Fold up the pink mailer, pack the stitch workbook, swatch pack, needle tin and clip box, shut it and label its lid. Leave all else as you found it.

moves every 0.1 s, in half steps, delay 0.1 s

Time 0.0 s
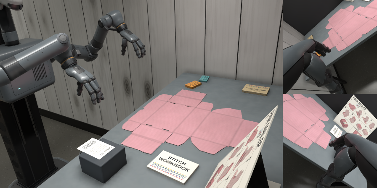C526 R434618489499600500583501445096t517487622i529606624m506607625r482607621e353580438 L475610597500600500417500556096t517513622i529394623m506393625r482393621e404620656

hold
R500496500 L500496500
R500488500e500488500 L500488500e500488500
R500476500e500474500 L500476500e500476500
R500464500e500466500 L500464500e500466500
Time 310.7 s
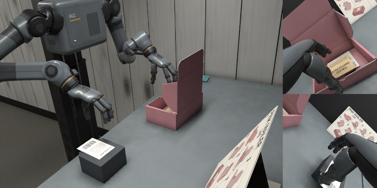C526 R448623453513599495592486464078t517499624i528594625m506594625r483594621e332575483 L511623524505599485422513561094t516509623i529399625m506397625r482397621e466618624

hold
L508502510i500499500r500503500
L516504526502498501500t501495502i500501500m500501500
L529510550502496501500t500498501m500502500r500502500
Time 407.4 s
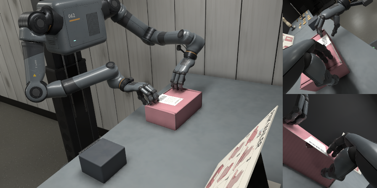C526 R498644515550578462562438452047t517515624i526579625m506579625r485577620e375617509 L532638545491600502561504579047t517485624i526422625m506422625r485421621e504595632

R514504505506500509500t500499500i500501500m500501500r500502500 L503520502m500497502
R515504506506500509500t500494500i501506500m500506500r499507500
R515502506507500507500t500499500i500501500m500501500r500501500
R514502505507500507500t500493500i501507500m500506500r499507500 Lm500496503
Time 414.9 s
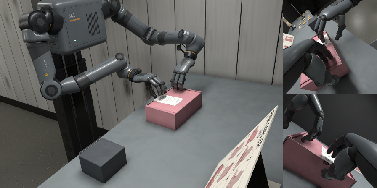C526 R507640528547581464564441450043t517516624i526576625m506575625r485576621e388618515 L533638545491600502561503579047t517485624i526422625m506421624r485421621e504595632

Rt500502500i500499500m500500499
Rm500501500
Ri500501500m500501501
R507500497498500499500 Lm500497503
R508496496498500496500
R508494496496500495500
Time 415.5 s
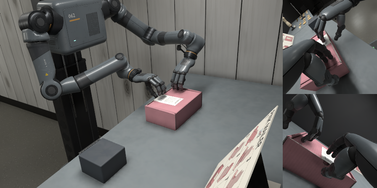C526 R507639527548580463563440451039t517519624i526574625m506575625r485575621e388618515 L533638545491600502561503579047t517485624i526422625m506421625r485421621e504595632

R509496494496500495500
R512496494496500495500 Lm500497502
R512498494
R512500494
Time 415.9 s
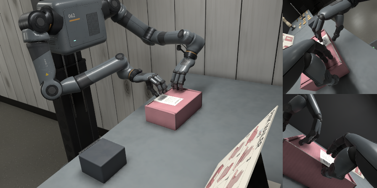C526 R509638526551577461560436453039t517519624i526575625m506575625r485575621e389618514 L533638545491600502561503579047t517485624i526422625m506421625r485421621e504595632

R510502492
R511502491
R513502492
R513502492500498500500
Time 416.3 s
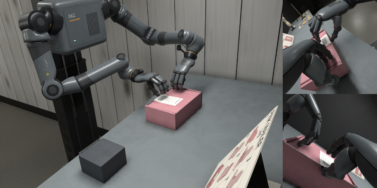C526 R511638525551577461560436453040t517519624i526575625m506575625r485575621e390618514 L533638545491600502561503579047t517485624i526422625m506421624r485421621e504595632

R503502500500500500500
hold
Rt500502499
L502520501
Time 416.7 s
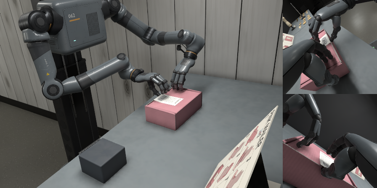C526 R511638525551577461560436453040t517518624i526575625m506575625r485575621e390618514 L533638545491600502561503579047t517485624i526422625m506421624r485421621e504595632

hold
hold
hold
R504500498
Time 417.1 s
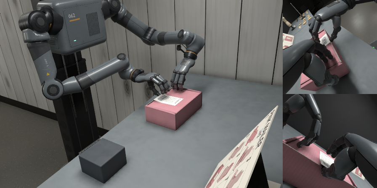C526 R511638525551577461560436453039t517519623i526575625m506575625r485575621e390618514 L533638545491600502561503579047t517485624i526422625m506422624r485421621e504595632

R504494498
R504492498
R505492496
R506494495 Lm500496503
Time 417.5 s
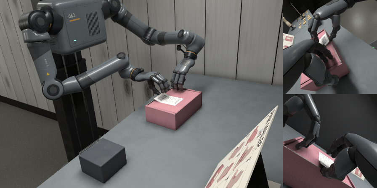C526 R511636525551577461560436453039t517519623i526575625m506575625r485575621e390617514 L533638545491600502561503579047t517485624i526422625m506422624r485421621e504595632

R506494495
R506494495
R507494493
R510496492498498499500
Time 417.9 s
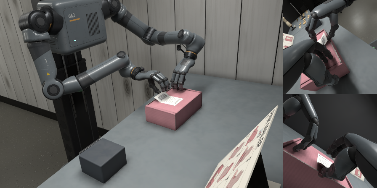C526 R512634524551577461560436453039t517519623i526575625m506575625r485575621e391617513 L533638545491600502561503579047t517485624i526422625m506422625r485421621e504595632

R510498492497498498500
R507498493496500495500
R507498493495500494500
hold
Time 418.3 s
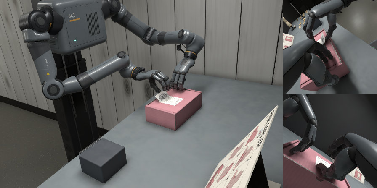C526 R513633522554573459558432456039t517519623i526575625m506575625r485575621e391617512 L533638545491600502561503579047t517485624i526422625m506422625r485421621e504595632

hold
hold
R502504497
R500504493 Lm500495503
R500504490
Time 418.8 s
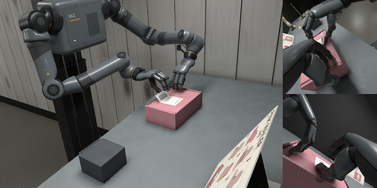C526 R513633522554573458558432456039t517519623i526575625m506575625r485575621e391617512 L533638545491600502561503579047t517485624i526422625m506422625r485421621e504595632

R501504488
R501504488 Lm500495502
R500502490
R500502490
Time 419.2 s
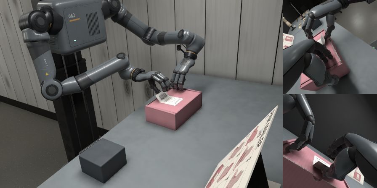C526 R512633520554573458558432456039t517519623i526575625m506575625r485575621e389617511 L533638545491600502561503579047t517485624i526422625m506422625r485421621e504595632

R500504490
R501504491
hold
Lm500495503
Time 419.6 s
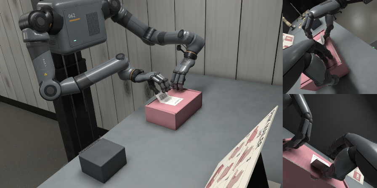C526 R512633518554573458558432456039t517519623i526575625m506575625r485575621e389617510 L533638545491600503561503579047t517485624i526422625m506421624r485421621e504595632

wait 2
Rm500499500r500499500
R503504500
R500504500t500499501r500496500
R500506500t500504500i500497500m500498499
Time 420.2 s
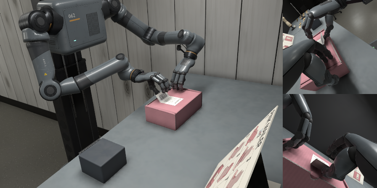C526 R511634519554573458558432456039t517519623i526575625m506574625r485574621e389617510 L533638545491600502561503579047t517485624i526422625m506421624r485421621e504595632

R500506500t500501500i500498500r500498500
R500506500t500505500i500495500m500495500r500497500
R499506502t500504500i500495500r500495500
Ri500495500m500496500
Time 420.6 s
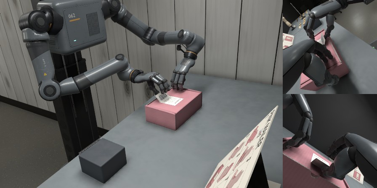C526 R511634519554573458558432456032t517522623i526571625m506571625r485571621e388617510 L533638545491600502561503579047t517485624i526422625m506421624r485421621e504595632

R500506500t500504500i500495500m500495500r500495500
R500506500t500504500i500496500m500495500
R499506502t500504500i500495500m500495500r500495500
R500506503t500504500i500496500m500496500
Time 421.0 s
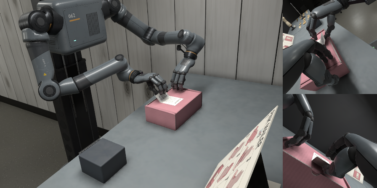C526 R510635520554573458558432456021t517527624i525564625m506565625r486564621e387617510 L533638545491600502561503579047t517485624i526422625m506421624r485421621e504595632

R502506501t500504500i500495500m500495500r500495500
R500506500t500504500m500496500
R499506502t500504500i500495500m500495500r500495500
R499506502t500504500m500496500
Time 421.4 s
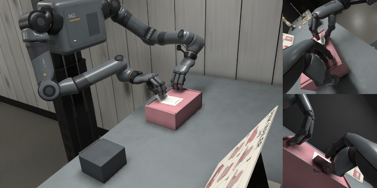C526 R509636520554573458558432456011t517532624i525559625m506559625r486559621e387617511 L533638545491600502561503579047t517485624i526422625m506421624r485421621e504595632

R502506501t500504500i499495500m500495500r501494500 Lm500495504
R502506501t500504500i499494500m500495500r501494500
Rt500505500i499494500m500495500
Rt500505500m500496500r500497499 Lm500495503
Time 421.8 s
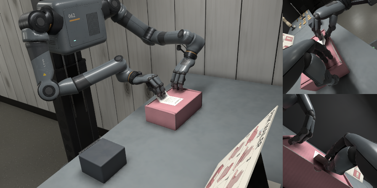C526 R509637521554573458558432456002t517536624i524554625m506554625r487553622e386617511 L533638545491600502561503579047t517485624i526422625m506422625r485421621e504595632

Rt500505500
Rt500503499i500497499m500499499
Rt501507497i500494498m500498498 L502520501m500494502
Rt501512495i499492496m500496497r500498499
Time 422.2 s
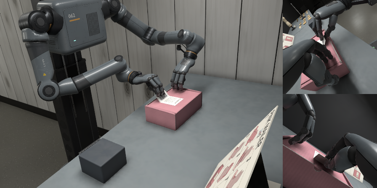C526 R509637521554573458558432456000t517538624i524551625m506552625r487552621e386617511 L533638545491600502561503579047t517485624i526422625m506422625r485421621e504595632

Rt501513495m500496498
Ri499492497
hold
R501500498r500499500 Lm500495502
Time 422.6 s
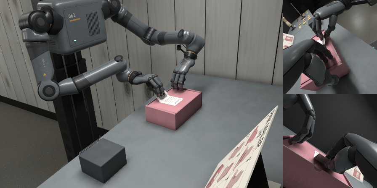C526 R509637521554573458558432456000t517539623i524551625m506552624r487551621e386617511 L533638545491600503561503579047t517485624i526422625m506421625r485421621e504595632

R504496498
R504492498
R504490498
R504492498
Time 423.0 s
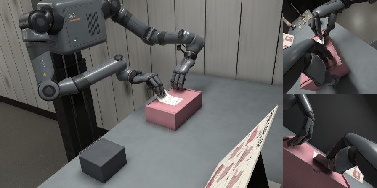C526 R509635520554573458558432456000t517539623i524551625m506552624r487551621e387617511 L533638545491600503561503579047t517485624i526422625m506421625r485421621e504595632

R505492496
R505490496502500501500
R506490495 Lm500495502
R506492495
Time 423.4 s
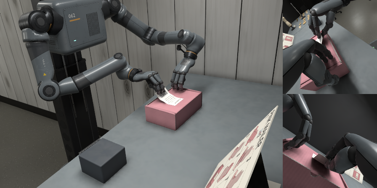C526 R509633520554573459558432455000t517539623i524551625m506552624r487551621e387617510 L533638545491600503561503579047t517485624i526422625m506421625r485421621e504595632

R506492495500500503500
R506492495502500504500
R506492495
R507492493503500502500 L502520501
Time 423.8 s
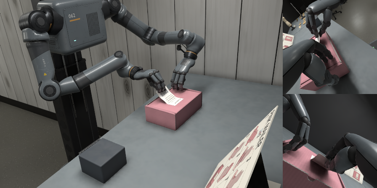C526 R511630519553575460559433455000t517539623i524551625m506552624r487551621e388617510 L533638545491600503561503579047t517485624i526422625m506421624r485421621e504595632

R509492494502500504500
R509492494502500504500 Lm500496503
R506492495
R505490496503500502500
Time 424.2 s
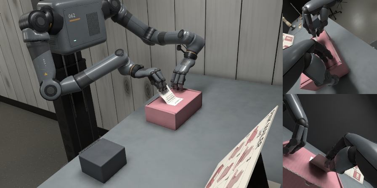C526 R512629518551576461561435454000t517539623i524551625m506552624r487551621e390616510 L533638545491600503561503579047t517485624i526422625m506421624r485421621e504595632

R505488496
R500504500500500500500
hold
R503508500
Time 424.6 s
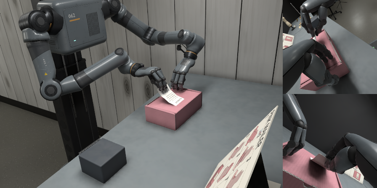C526 R512629518551577461561436453000t517539623i524551625m506552624r487551621e390616510 L533638545491600502561503579047t517485624i526422625m506421624r485421621e504595632

hold
R504502498 Lm500496503
hold
Rt503512496r500499500 L502518501
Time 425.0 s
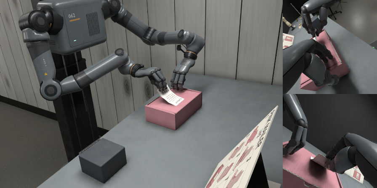C526 R512628518551577461561436453000t517539623i524551625m506552624r487551621e390616510 L533638545491600502561503579047t517485624i526422625m506421624r485421621e504595632

R504504498 L502514501
R507508497498500499500 L503506500
R508514496495502494500 L503494495
R507518497492502490500 L505482486t500497500i500503500m500502501r500503500
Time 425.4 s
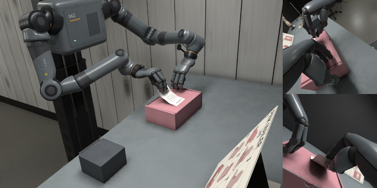C526 R513630518552575459559434454000t517539623i524551625m506552624r487550621e390617510 L533637545491600504561502579048t517485624i526422625m506419627r485421621e504595632

R503520500492500490500 L511476466t500491500i499508500m500509498r501509500
R500518500492500490500 L514478449t500488500i499511500m500510498r501511500
R499520502494500491500 L514486434502500497500t500495500i500505500m500509498r501506500
R499518502493500493500 L511494429t500496500i500505500m500507499r500504500
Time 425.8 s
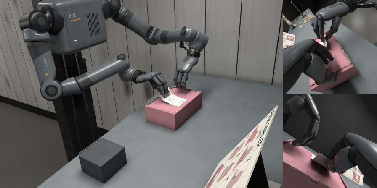C526 R513634518557569456554427458000t517539623i524551625m506552624r487550621e389617511 L536633535492600506561500579029t517476624i526431625m506429625r485431621e508593622

R499514502493500493500 L495498428t500497499m500503499
R499510502496500495500 L477500432t501486497i499509498m500504499
R499506502 L462502436t500497499i500502499m500501500
R500506500 L455504439t501490497i500506498m500504499
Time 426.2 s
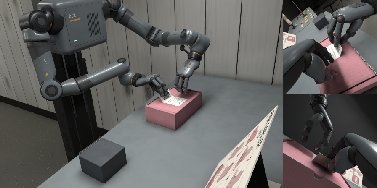C526 R513635518560565453551424460000t517539623i524551625m506552624r487550621e389617511 L532633520493600506561500579015t518467622i525437624m506434624r486433621e509592610

R500504500500500500500 L456508445t499506501i500496501m500500501
Rr500498499 L463512455
L476512471500500500500t499507502
L488510486m500499500
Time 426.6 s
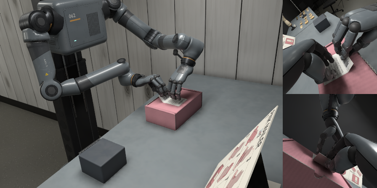C526 R513636518560565453551424460000t517539623i524551625m506552624r487550621e389617511 L524635510493600506561499579022t517472623i525434624m506434625r486433621e507593604

L495506494
hold
hold
hold
L502504501
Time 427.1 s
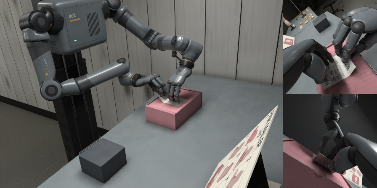C526 R513636518560565453551424460000t517539623i524551625m506552624r487550620e389617511 L523635509493600506561500579023t517473623i525433625m506433625r486433621e507593603

L502510501
L500514500
L500514500
L502516501
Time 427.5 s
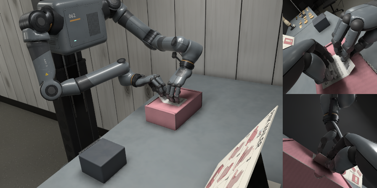C526 R513636518560565453551424460000t517539623i524551625m506552624r487550620e389617511 L523637509493600506561500579023t517473623i525433625m506434624r486433621e506594603

L502516501
L503518502
L503522502
Lm500498502
L503524502m500497502r500499500
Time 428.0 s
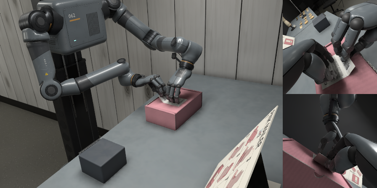C526 R513636518560565453551424460000t517539623i524551625m506552624r487550621e389617511 L523637509493600505561500579023t517473623i525433625m506435623r486434621e506594603

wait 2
Lm500496503
L507524500
L511524498m500495503
L516524494
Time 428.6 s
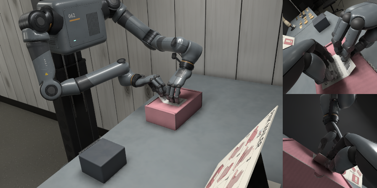C526 R513636518560565453551424460000t517539623i524551625m506552624r487550621e389617511 L523637509493600505562500579023t518474624i525433625m506435623r486433621e506594602

L519524491t499499500
Rt501511496 L520522489t498499500m500494504
L520524489m500493504r500498501
L519524491m500492504
